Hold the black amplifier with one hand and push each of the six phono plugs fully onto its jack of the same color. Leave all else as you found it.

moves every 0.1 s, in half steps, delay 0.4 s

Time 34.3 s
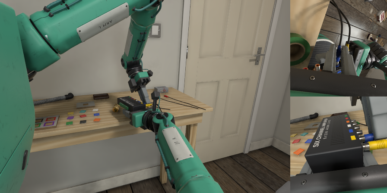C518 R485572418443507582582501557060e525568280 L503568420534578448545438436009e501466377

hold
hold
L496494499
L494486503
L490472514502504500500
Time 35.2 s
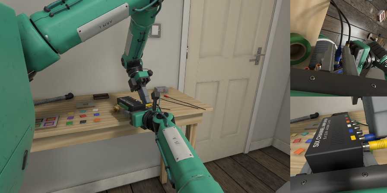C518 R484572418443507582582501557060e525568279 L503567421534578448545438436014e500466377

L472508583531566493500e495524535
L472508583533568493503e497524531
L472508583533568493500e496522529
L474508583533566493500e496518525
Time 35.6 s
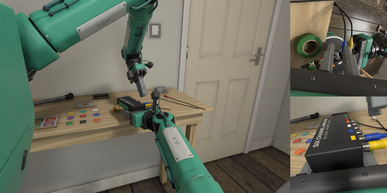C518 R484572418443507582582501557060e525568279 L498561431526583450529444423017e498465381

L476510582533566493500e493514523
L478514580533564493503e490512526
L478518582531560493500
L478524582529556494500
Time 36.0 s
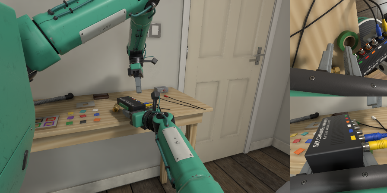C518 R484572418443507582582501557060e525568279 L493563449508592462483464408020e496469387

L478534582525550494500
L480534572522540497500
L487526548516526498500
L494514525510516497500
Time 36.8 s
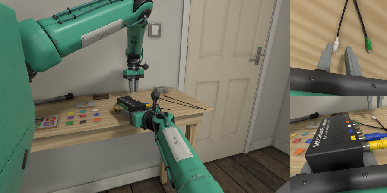C518 R484572418443507582582501557060e525568279 L484574483499600498419498442023e490475401

L499504496500498500500
L499512496500496500497
L501526494502494502500
L501536492502494502500
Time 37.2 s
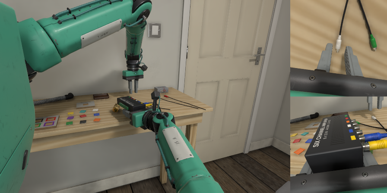C518 R485572418443507582582501557060e525568279 L484574484500600500417500444023e490475402

L501536494e502524512
L497530496
L497516496
hold
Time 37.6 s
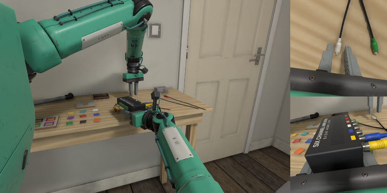C518 R484572418443507582582501557060e525568279 L484579484499600500419500441020e491477402

L500500498
L500500498500500500479
hold
hold
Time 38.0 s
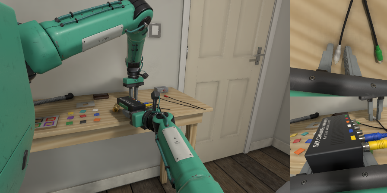C518 R484572418443507582582501557060e525568279 L484584484499600501420500441020e491480403

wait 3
L499486492498496500500
L502472486494490501500
L508448471490480501500
L514436456486470502500
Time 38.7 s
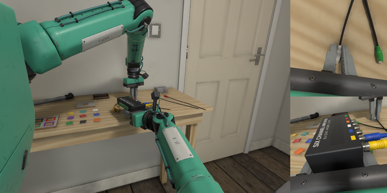C518 R485572418443507582582501557060e525568279 L484584484500600501420500441009e491480403

L516446445480460503500
L519464438475450506500
L520480432471444506500
L524484428470442504500
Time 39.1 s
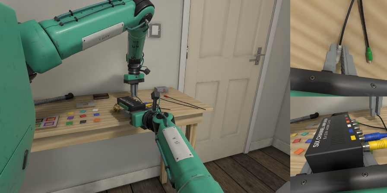C518 R484572418443507582582501557060e525568279 L486577480499600495427496432009e492478401

L525482423470442504500e504494489
L527480423470442504500e502490490
L527482423470442504500e504492487
L529484425470442504500e506490485
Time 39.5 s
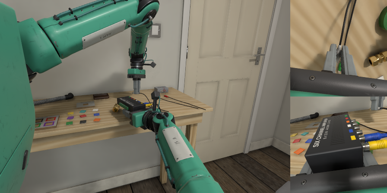C518 R485572418443507582582501557060e525568279 L490571466501597476457479412009e495476395

L529484427470444504500e504488483
L530482429472444504500e503486481
L528484431472444504500e503486481
L526486433472446504500e503484481
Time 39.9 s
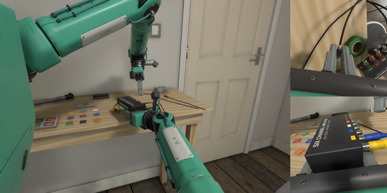C518 R484572418443507582582501557060e525568279 L496567450512590459499459409009e496473391

L512498444482464503500
L501508455492484501500
L496510470
L495508482
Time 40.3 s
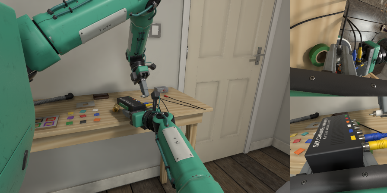C518 R484572418443507582582501557060e525568279 L503564435529581449536442427009e497468386

L497504490
hold
hold
hold
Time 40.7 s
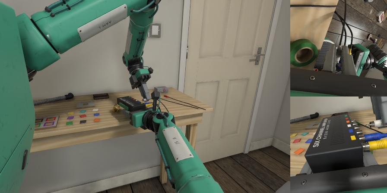C518 R485572418443507582582501557060e525568279 L504566427534578448545438436009e498467382

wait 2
L500502498
L500508498500500498500
L497506496
L493500493
R500496498 L488496490
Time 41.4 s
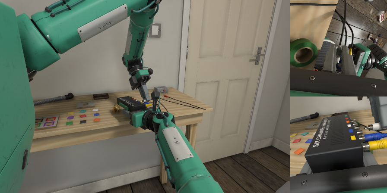C518 R484572418443507582582501557060e525568279 L503567427534578448545438436009e499467382

L486496488
R504496501502502502500 L484496488500502500500
R511496504500506500500 L484496488
R513498506500506500500 L486498488
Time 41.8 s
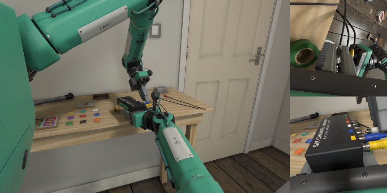C518 R485572418443507582582501557060e525568279 L503568426535578448544437436009e499467382

R515498506500506502500 L486498488
R515498504 L488500488498500502500
L488498490498498502500
hold
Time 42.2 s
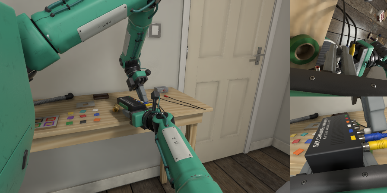C518 R484572418444507582583500556060e524568280 L501568425535578448543437435009e498466382

R513498504 L488500490497502505500
R508498501498502502500 L491500491
R503498495498500502500 L495500493
R501498494498500502500 L499500494
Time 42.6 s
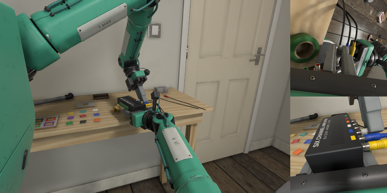C518 R485571418444506582583500556060e524569280 L500568424536578449544438435009e498466381

R499498496 L502498498
hold
hold
hold
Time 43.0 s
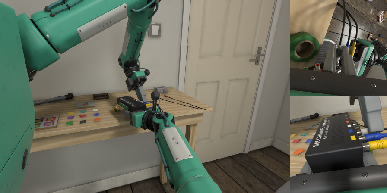C518 R485572418443506582582501557060e524569280 L500568424535578448545437436009e499466381

hold
hold
L500496498500500498510
L500496500500500498505
